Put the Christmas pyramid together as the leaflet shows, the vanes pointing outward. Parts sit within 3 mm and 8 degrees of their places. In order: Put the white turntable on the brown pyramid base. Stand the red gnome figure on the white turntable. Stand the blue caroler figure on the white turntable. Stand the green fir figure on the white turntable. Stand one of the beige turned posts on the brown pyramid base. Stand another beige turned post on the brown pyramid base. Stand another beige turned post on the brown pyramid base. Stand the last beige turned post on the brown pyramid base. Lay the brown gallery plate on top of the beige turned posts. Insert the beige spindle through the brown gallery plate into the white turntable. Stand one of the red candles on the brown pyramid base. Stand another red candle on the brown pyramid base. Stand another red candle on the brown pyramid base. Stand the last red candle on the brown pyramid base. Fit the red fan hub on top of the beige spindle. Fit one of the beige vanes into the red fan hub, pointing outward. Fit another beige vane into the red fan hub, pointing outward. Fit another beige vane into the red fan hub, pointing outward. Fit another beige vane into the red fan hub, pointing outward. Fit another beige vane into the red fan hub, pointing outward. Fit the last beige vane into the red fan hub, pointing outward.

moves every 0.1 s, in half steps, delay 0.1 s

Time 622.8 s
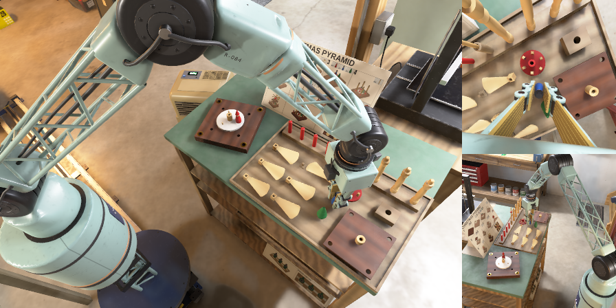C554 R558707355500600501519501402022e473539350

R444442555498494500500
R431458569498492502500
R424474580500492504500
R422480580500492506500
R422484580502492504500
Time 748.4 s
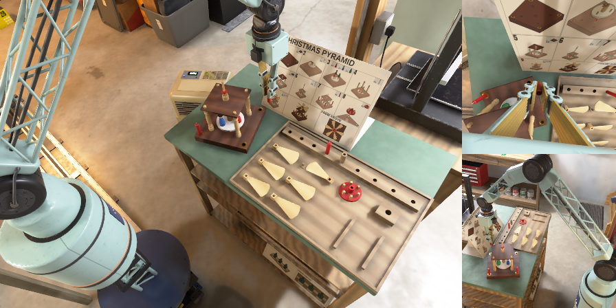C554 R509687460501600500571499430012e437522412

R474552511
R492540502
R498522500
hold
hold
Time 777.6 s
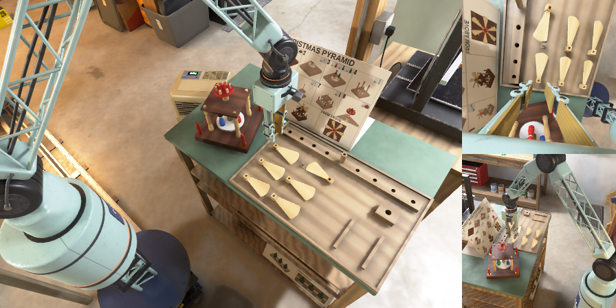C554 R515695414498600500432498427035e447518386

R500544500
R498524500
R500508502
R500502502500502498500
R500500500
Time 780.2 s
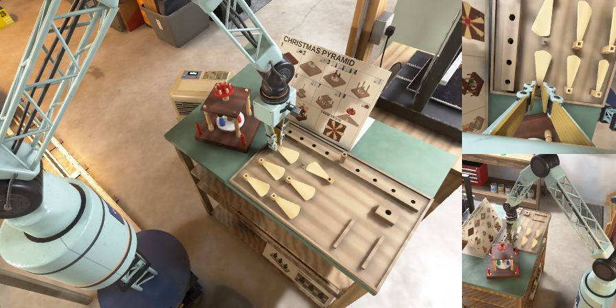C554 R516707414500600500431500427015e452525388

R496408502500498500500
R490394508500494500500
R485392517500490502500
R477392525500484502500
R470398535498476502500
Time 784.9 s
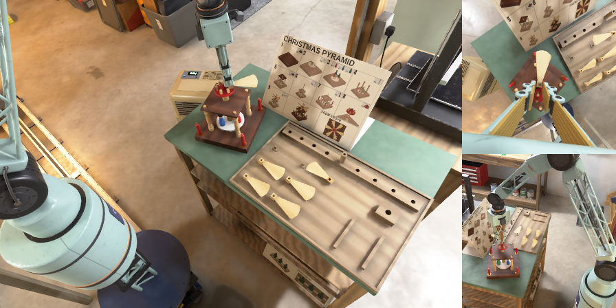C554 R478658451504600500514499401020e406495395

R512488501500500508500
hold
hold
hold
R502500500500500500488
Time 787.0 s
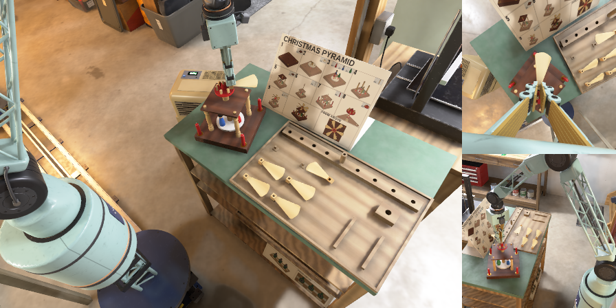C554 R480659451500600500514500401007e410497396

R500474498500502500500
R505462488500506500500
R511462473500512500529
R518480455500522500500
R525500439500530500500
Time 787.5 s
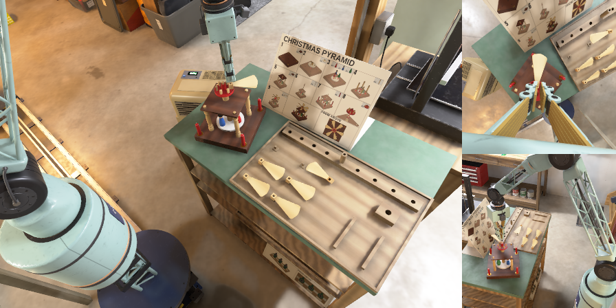C554 R481653448500600500510500400007e407494393

R531524431500534500500
R531536425500536500500
R531542425498538500500
R530546423498538500500
R531548425498536498500
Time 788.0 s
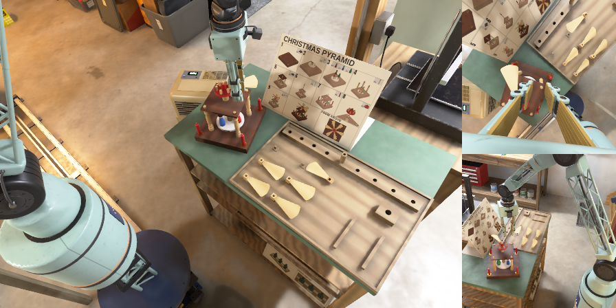C554 R488658430500600501478501402036e413494385

R531552425498536498500
R531562427498536498500
R531570427498536498500
R525576433496532498500
R523586443496528498500
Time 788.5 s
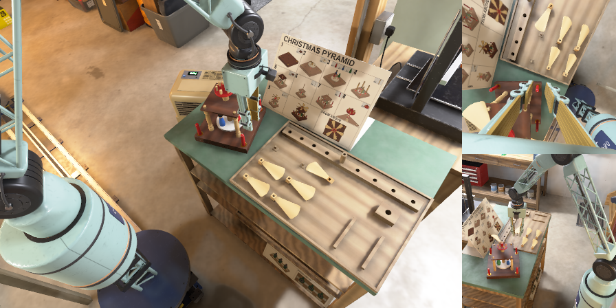C554 R497676408499600501444501417036e429502378

R518592455498522498500
R514592465498516498500
R509582480498510496500
R504568492498504496500
R500544498
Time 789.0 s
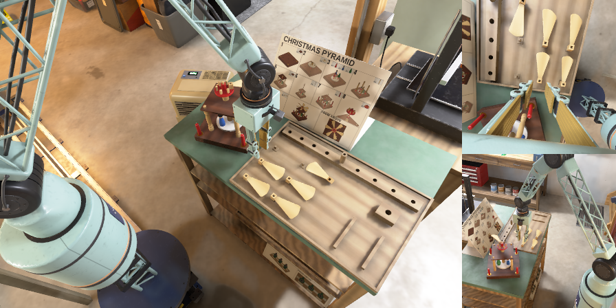C554 R501697399499600501432500427036e443512378

R500528502
R498512502500500498500
hold
R500498500
hold
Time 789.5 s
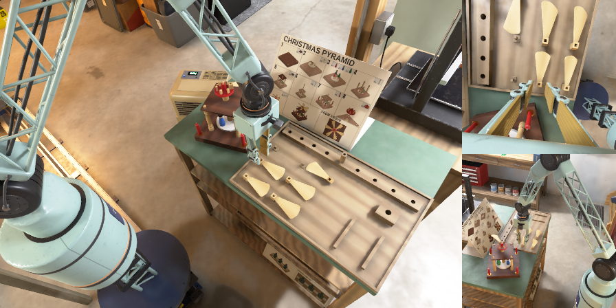C554 R501704399500600500431500427036e447516379

R500502500
R500508500
R502514500
R502522500
R500524500
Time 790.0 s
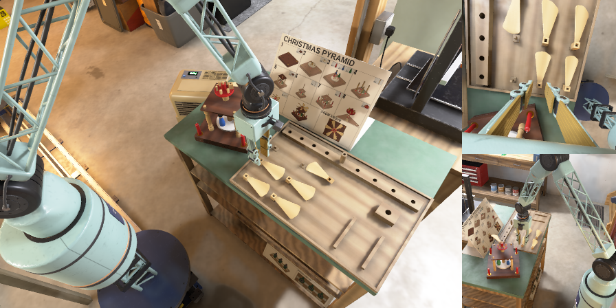C554 R501706399500600500431500427036e448517380

R500522500
R500514500
hold
hold
R500500500500500500471
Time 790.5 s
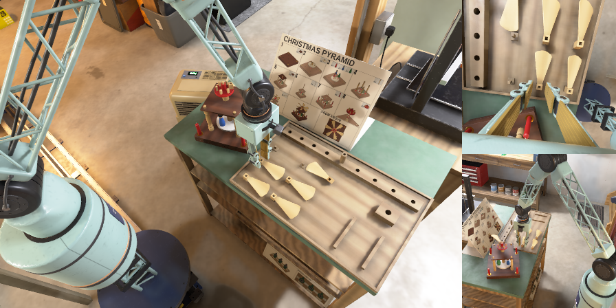C554 R501710399500600500431500427036e451520381

hold
hold
hold
hold
R500500500
R500498500
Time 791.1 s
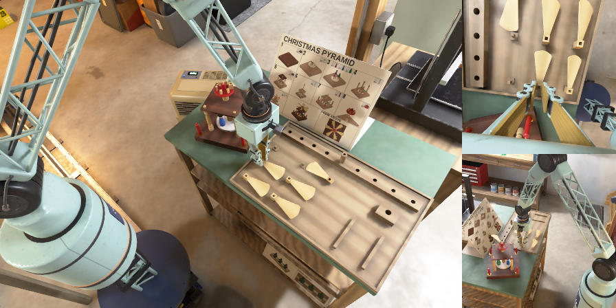C554 R501710399500600500431500427015e451520381

R500486500
R500470500
R500442500
R498420502
R492404510
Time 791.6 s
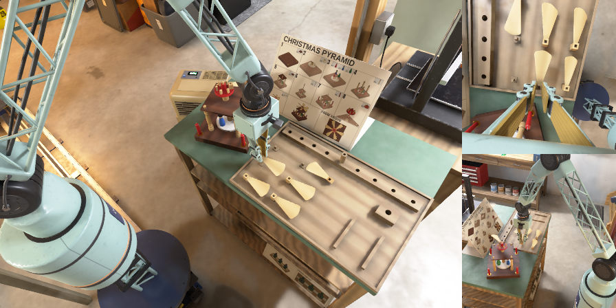C554 R501701399501600500431501427015e446515379

R489398523498502502500
R482400535498504502500
R476404545498504502500
R471414557498506500500
R465422568498508502500
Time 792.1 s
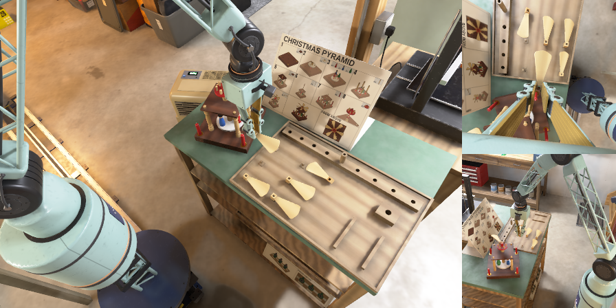C554 R497675407502600500429501429015e428501378

R461432576500508502500
R460438582500508500500
R456442584500508500500
R456446584502508500500
R458454580502508502500
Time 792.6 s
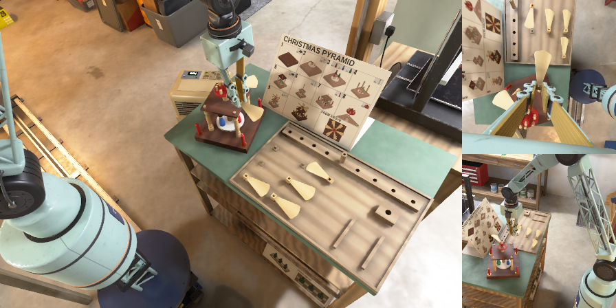C554 R486657427504600497424501435015e411493383

R463462572502508502500
R471484559502506502500
R478508541502504502500
R489524523
R496522508
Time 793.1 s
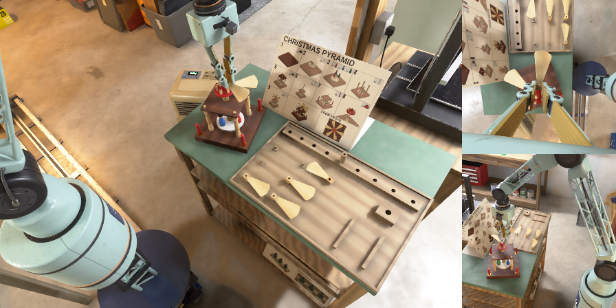C554 R478653443504600497421501439015e404492390

R500512502
R500504500
hold
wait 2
R500500502
R500502504500500502500
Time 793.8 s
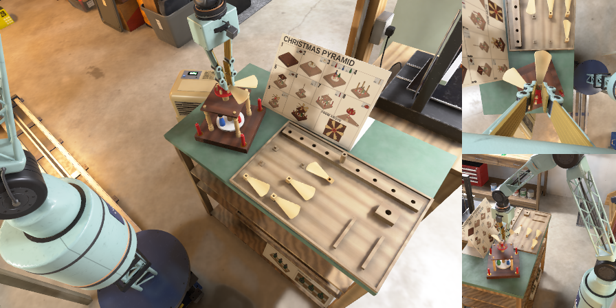C554 R478655443503600498421501439015e404492391

R498502506
R498502506500500504500
R496502506500500504500
R498504506502500504500
R498504506502500504500
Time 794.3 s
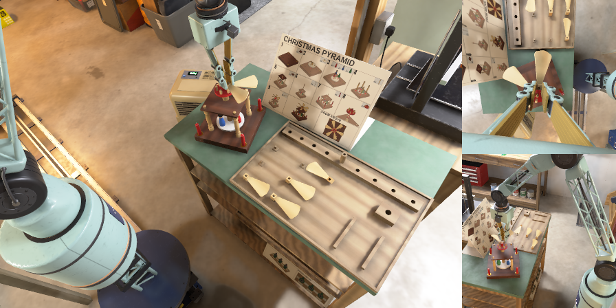C554 R477655444501600498421500439015e406493392

R498504504502500504500
R498506504
R498508502500500502500
R498510502
R500510500
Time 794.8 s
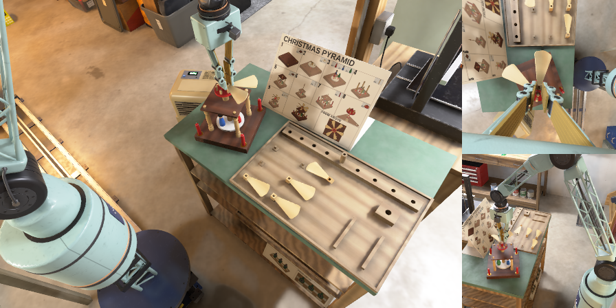C554 R477657445498600499421498439015e408494393

R500508500
R500508500
hold
hold
hold
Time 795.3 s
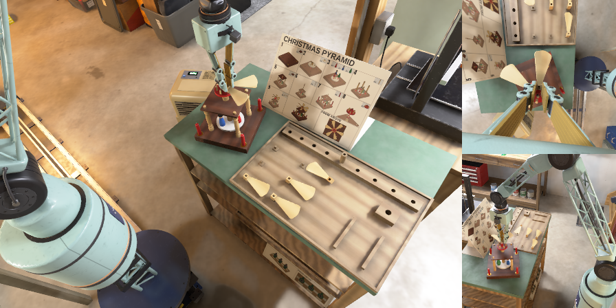C554 R477659445498600499421498439015e409495393

hold
R500500500500500500510
R500500500500500500505
hold
hold
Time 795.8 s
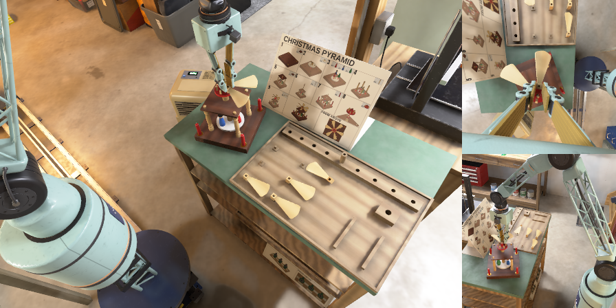C554 R477659445498600499421498439025e408495393

hold
hold
hold
hold
hold
R500494500
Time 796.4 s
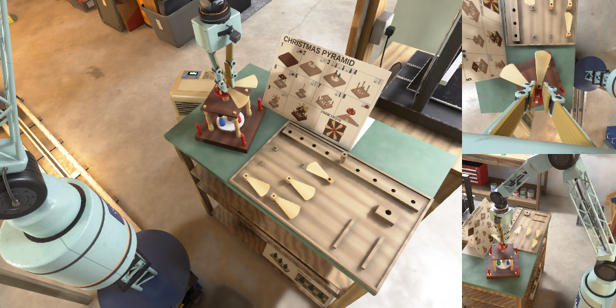C554 R477659445498600499421498439020e408495393

R500486498
R502482494500500498500
R506486492502500496500
R504492494
hold
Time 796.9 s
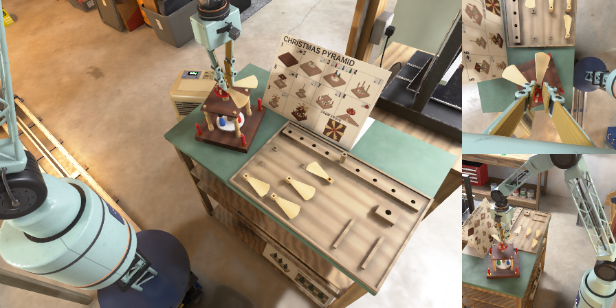C554 R477656444500600500421500439020e406493391

hold
R500500500500500500488
R500500500
hold
hold
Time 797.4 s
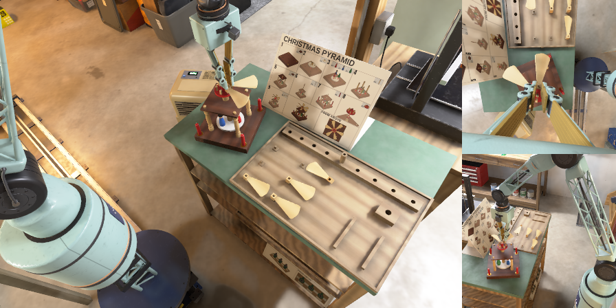C554 R477655444500600500421500439007e406493391

hold
R500506500
R500514500
R500518500
R500516500
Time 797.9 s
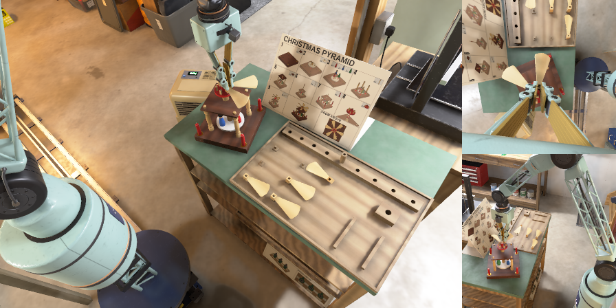C554 R477657444500600500421500439007e407493391

R500510500
R500506500
R500502500
hold
hold
hold
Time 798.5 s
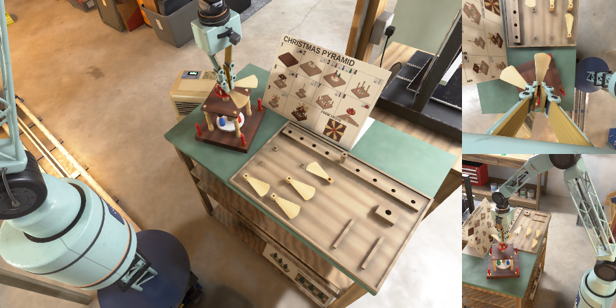C554 R477659444500600500421500439007e408494392

R500490500
R500476498
R503460484
R506458464500498500529
R511474433500496500500
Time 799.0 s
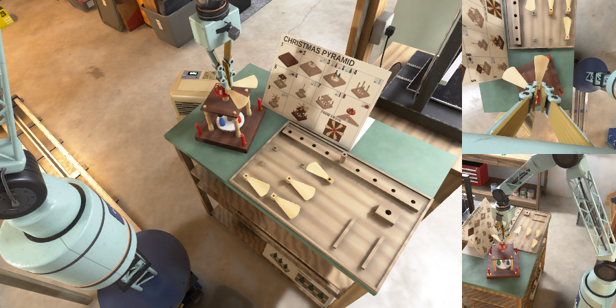C554 R478654442500600500421500439007e406492390

R514496409500494500500
R515520399498492500500
R515530399498492500500
R513536401498492500500
R513540399496492500500
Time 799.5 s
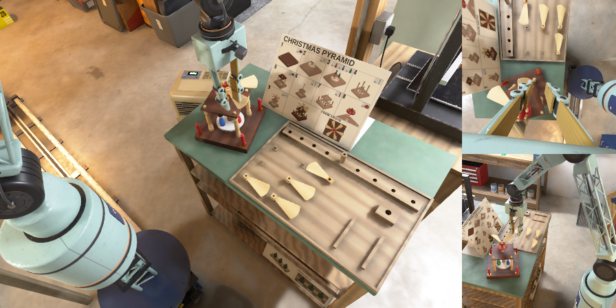C554 R481656418500600501425501434036e406489378

R514548405496492500500
R514556411496494498500
R512566417496494498500
R511576425496494498500
R511588437
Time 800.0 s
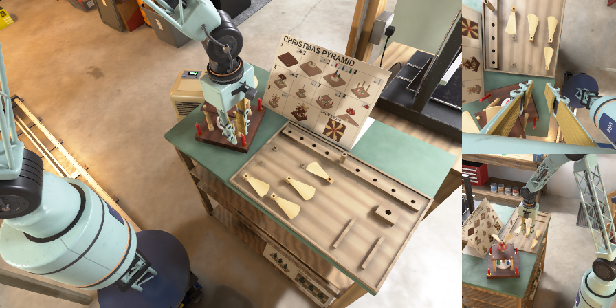C554 R485672392500600501430501429036e418493369

R508594450496496498500
R504596466
R503596478498498498500
R501584488
R502568494
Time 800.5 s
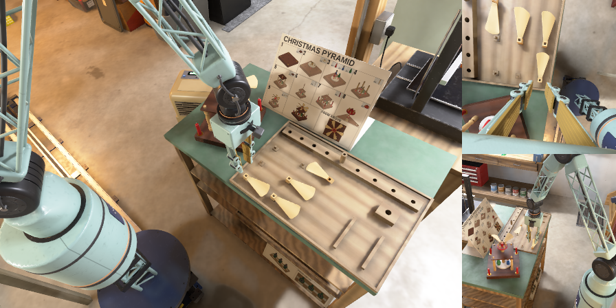C554 R486697383499600501431500427036e438506369

R500546498
R498528500
R498512500
hold
hold
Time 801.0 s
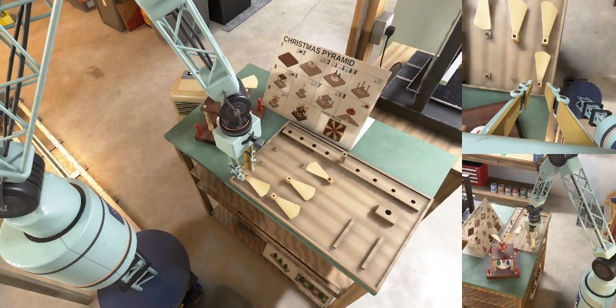C554 R486704383500600500431500427036e443510371

hold
R502506500
R502514500
R502522500
R500524500
R500520500
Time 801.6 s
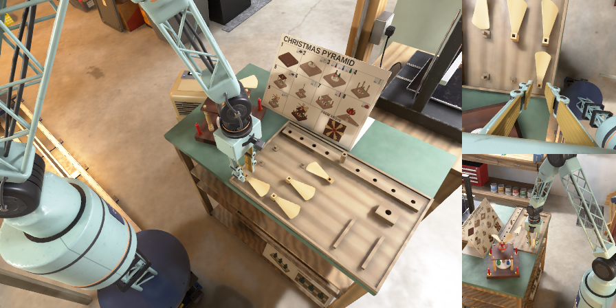C554 R487707383500600500431500427036e446513372

R500514500
hold
hold
hold
R500500500500500500471
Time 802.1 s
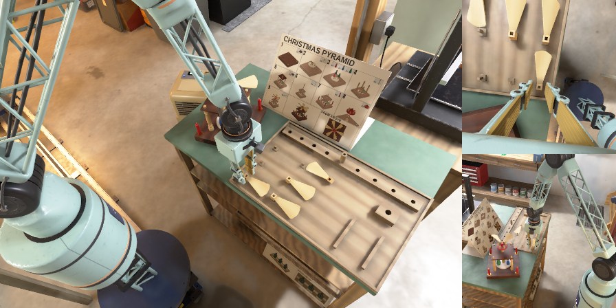C554 R487710383500600500431500427036e447514372

hold
hold
hold
hold
hold
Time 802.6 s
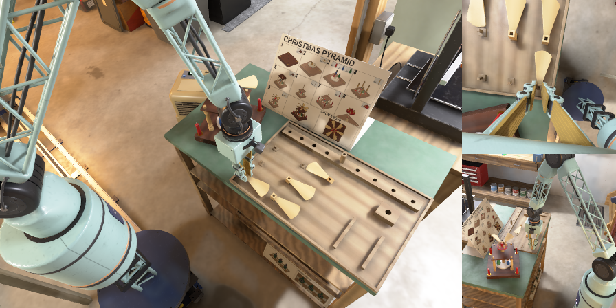C554 R487710383500600500431500427015e447514372

R500494500
R500480500
R500454500
R500426502
R496404506498504502500
R495394514498508502500
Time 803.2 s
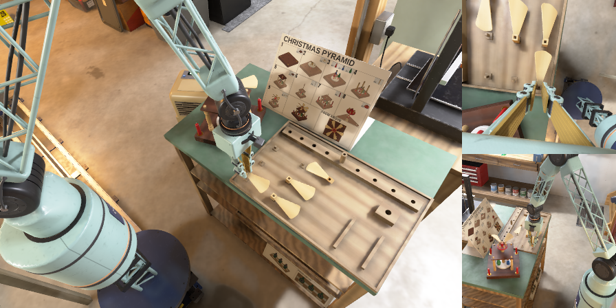C554 R487701383501600500431501427015e440508370

R491392526498514502500
R490394539500522502500
R486406551500530504500
R483420559500536506500
R483434567500538504500
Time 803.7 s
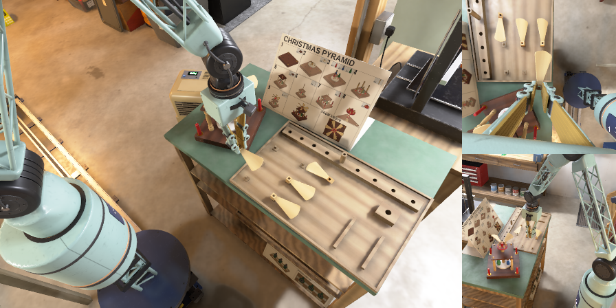C554 R484673391501600499420500440015e418493369

R481446567500538504500
R481458567500538504500
R481466567500538504500
R481472569500540502500
R481476567500540502500
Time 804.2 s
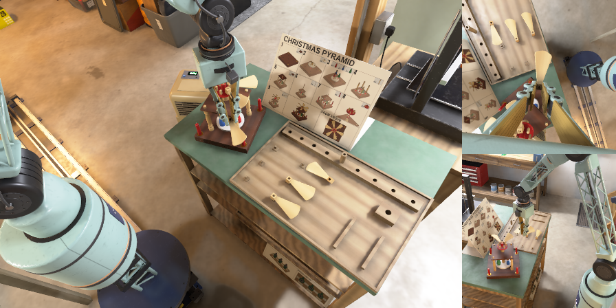C554 R479658410499600498403498475015e406489376

R481478567502538502500
R481478567502538502500
R481478567500540502500
R481478567500538502500
R483480563500536502500
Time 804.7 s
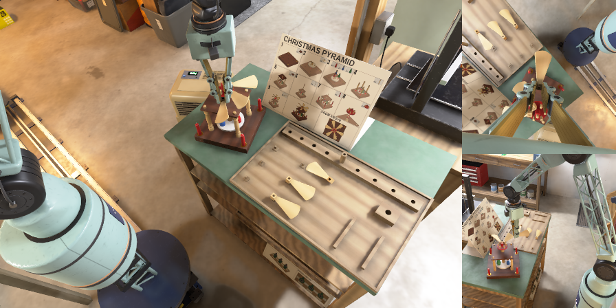C554 R474652426498600497400498508015e402488382

R483484559500534500500
R486498551500530500500
R490516539502522502500
R495528524502514502500
R498528510
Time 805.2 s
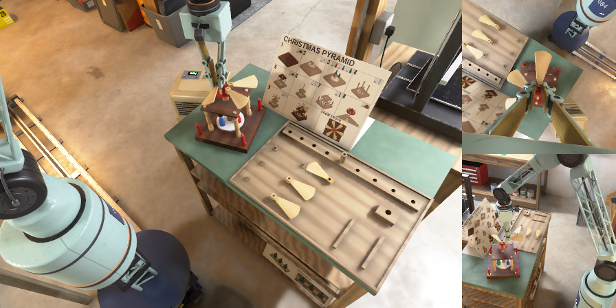C554 R470651440497600496407498536015e401490389

R498518502
R500508498
hold
hold
hold
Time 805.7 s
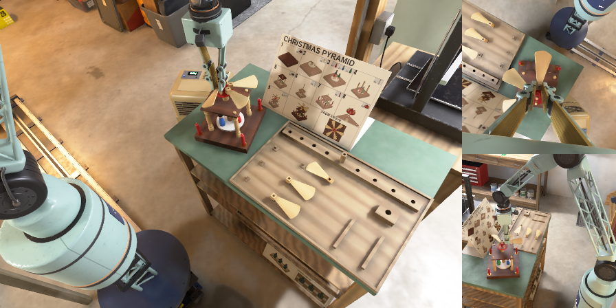C554 R470655442496600497408498538015e403492391

R500500502502500500500
R502502506
R504502508504500500500
R504504510
R504504508504500498500
R504508508
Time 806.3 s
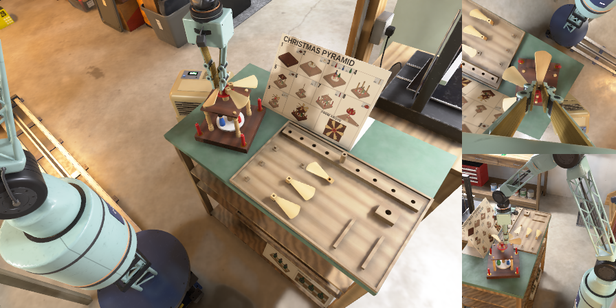C554 R471655443496600499408497538015e404492391

R502508504
R502510502502500500500
R500510500
R500512500
R498508502
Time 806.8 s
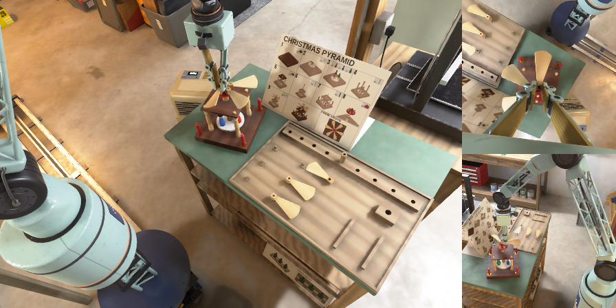C554 R471658444497600500408497538015e405493391

hold
R500500500
hold
hold
R500500500500500500510
